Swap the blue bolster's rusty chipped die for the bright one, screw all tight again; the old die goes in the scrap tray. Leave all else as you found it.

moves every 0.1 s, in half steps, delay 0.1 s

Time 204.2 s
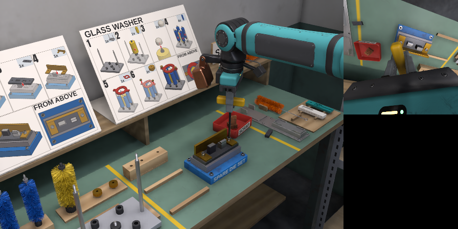C530 R540645499500600500466500406019

R502496498500372500500
R502498498500372500500
R503498499500374500500
R501500498500374500500
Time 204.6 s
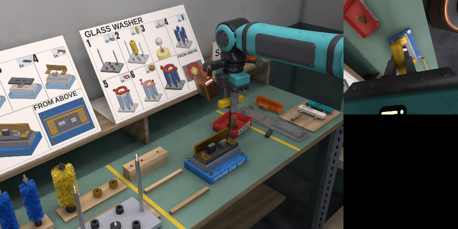C530 R540645499500600500546500411019

R501500499500374500500
R500500500500380500500
R502504499499422498500
R502508500500468498500
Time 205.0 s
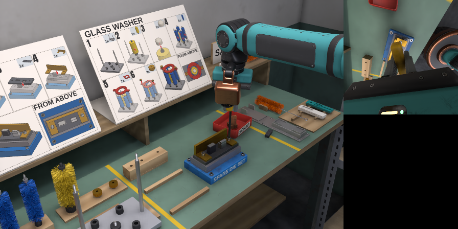C530 R541646499499600500598501482019

R500508498
R502504498
hold
hold
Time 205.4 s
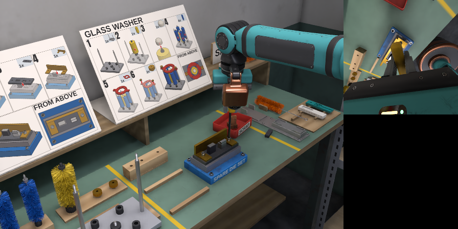C530 R540647499500600500600500496019

R502500498500546500500
R500500498500592500500
R500500498500622500500
R501500498500628500500
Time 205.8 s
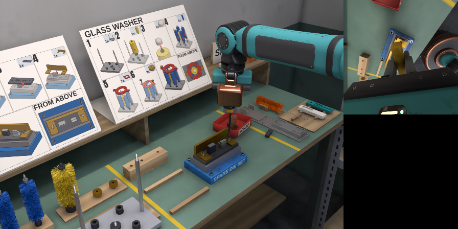C530 R540647499500600500596500471019

R501500497500628500500
R502500499500628500500
R501500498500628500500
R501500498500628500500
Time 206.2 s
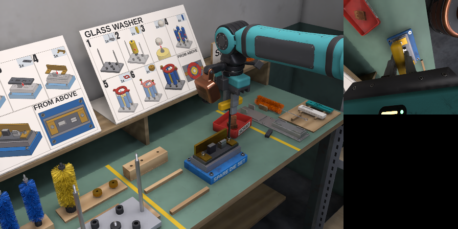C530 R540647499500600500544500410019

R501500496500628500500
R502500498500626500500
R502500498500626500500
R501500497500628500500
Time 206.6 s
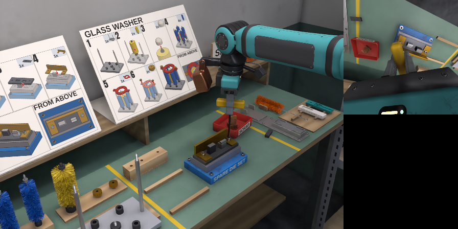C530 R540647499500600500474500404019

R501500497499628498500
R500500497499628499500
R501500498498626499500
R501500498498626499500
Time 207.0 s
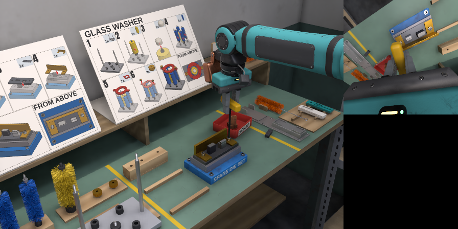C530 R540647499500600500407500463019

R500500498500626500500
R500500498500628498500
R501500498500628498500
R502500499498626501500
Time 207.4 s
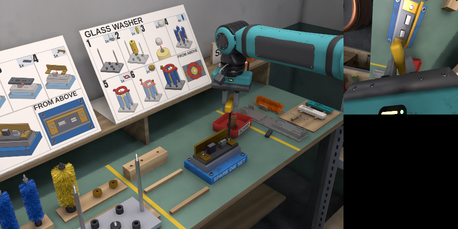C530 R540647499500600501409500542019

R502500499498626501500
R501500498498626499500
R501500498498628499500
R501500498500626500500
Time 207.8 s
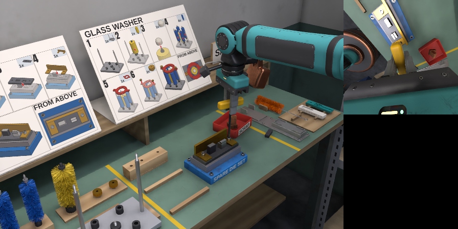C530 R540647500500600500469500595019

R502500498500626500500
R502498498498618500500
R502492499498580501500
R502484499500528500500
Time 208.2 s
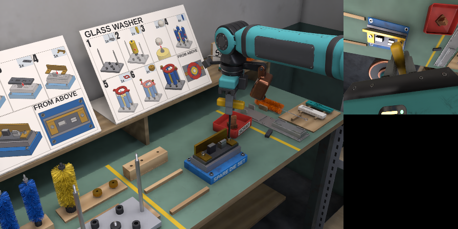C530 R540647499500600500548500588019

R502484499500460500500
R502488499500408500500
R501496497500380500500
R499496498502374499500
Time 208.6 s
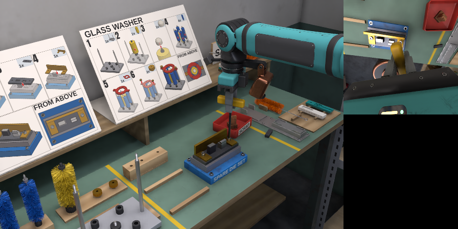C530 R540645500500600500538500593019

R500496498502374500500
R500496498502374500500
R500498498500372500500
R502498496500372500500
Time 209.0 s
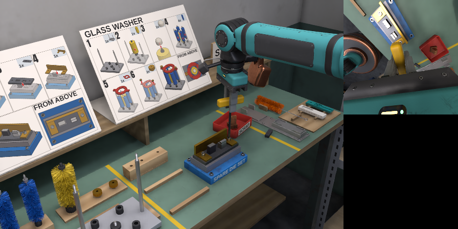C530 R540645500500600500458500591019

R501498498500372500500
R502498499500374500500
R501496497501374502500
R501496497501374502500
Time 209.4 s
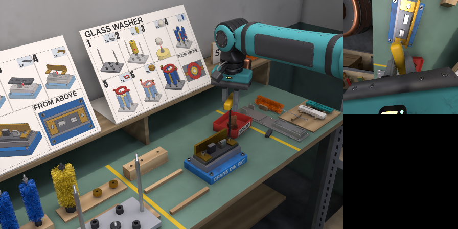C530 R540646500501600500405501530019

R502496496500372502500
R502498498500372500500
R501498498500372500500
R501498498500374500500
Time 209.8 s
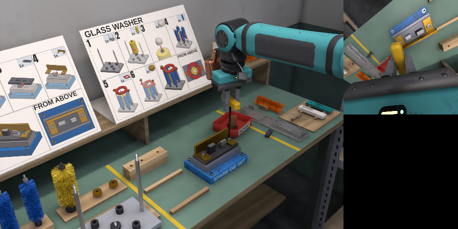C530 R540645499500600500413500451019

R501496498500374500500
R503496498500374500500
R504496498500372500500
R501498498500372500500
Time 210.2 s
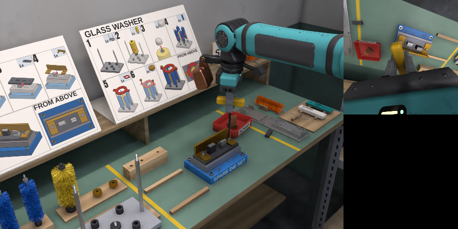C530 R540645499500600500477500403019

R502498498500374500500
R500498498500374500500
R503498499500374500500
R500500500498372499500
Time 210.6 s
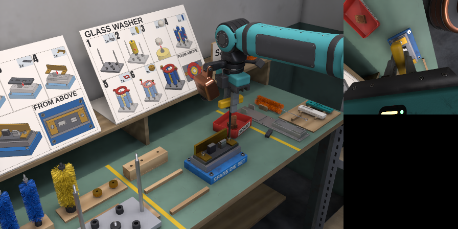C530 R541645499500600501555501417019

R501500499499372499500
R500502500500380500500
R502504499500422500500
R502508498500470500500
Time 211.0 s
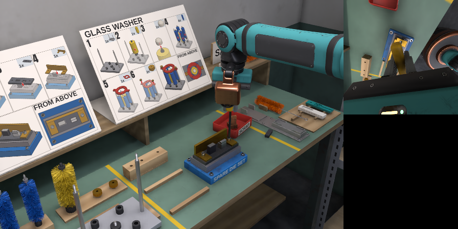C530 R540646499500600500599500484019

R500508498
hold
hold
R502500498500546498500
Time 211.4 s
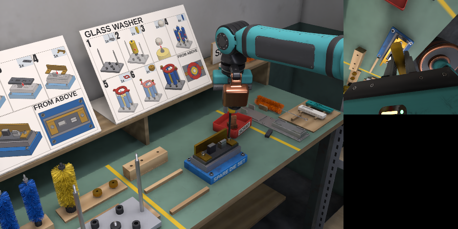C530 R540647499500600500600500497019

R502500498500592500500
R502500498500622500500
R501500498500626500500
R501500497500626500500
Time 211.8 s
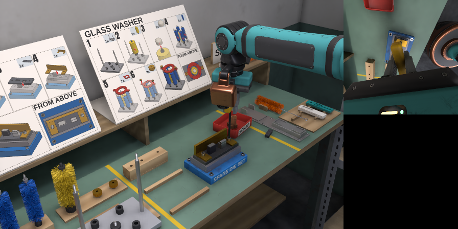C530 R540647499500600500588500453019

R500500497500628500500
R501500498500628500500
R501500498500628500500
R501500498500626500500
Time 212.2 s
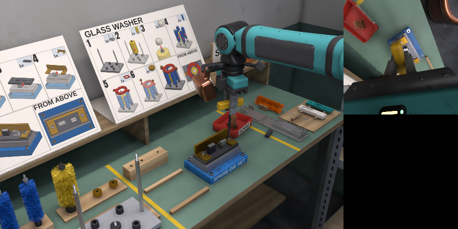C530 R540647499500600500526500403019

R502500498500628500500
R502500498500628500500
R501500497500628500500
R501500497499626498500
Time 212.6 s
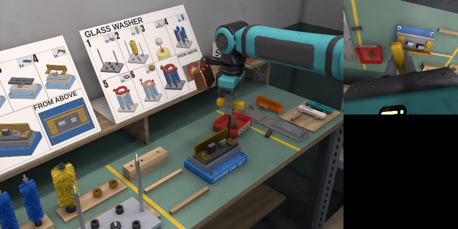C530 R540647499500600500447500415019

R500500497499626499500
R501500498498626499500
R501500498500628500500
R500500498500628500500
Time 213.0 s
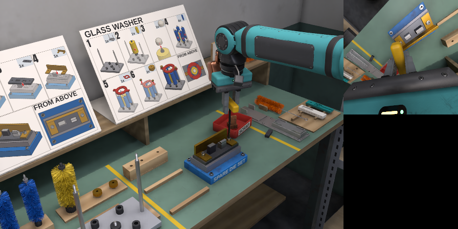C530 R540647499500600500402500480019

R502500498500626498500
R502500498500626498500
R501500497500626500500
R502500499500626500500
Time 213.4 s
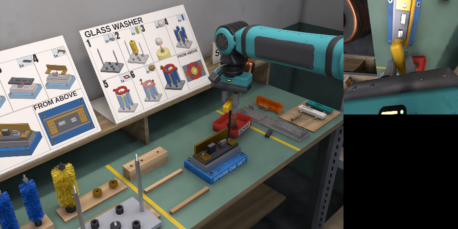C530 R540647499500600500419500558019

R501500499497626500500
R501500498497626501500
R501500498498628499500
R502500498500628500500
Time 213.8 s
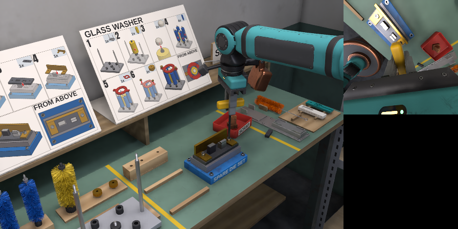C530 R540647500500600500487500599019

R502500498500620500500
R501500498500580500500
R502500499498538501500
hold
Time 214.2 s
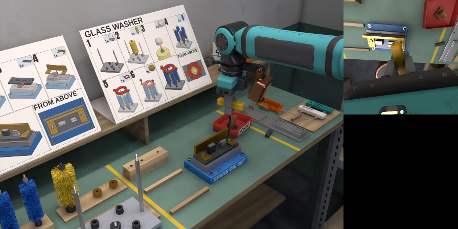C530 R540647499500600501556499583019

hold
hold
R500492497500498500500
R503484498500488500500
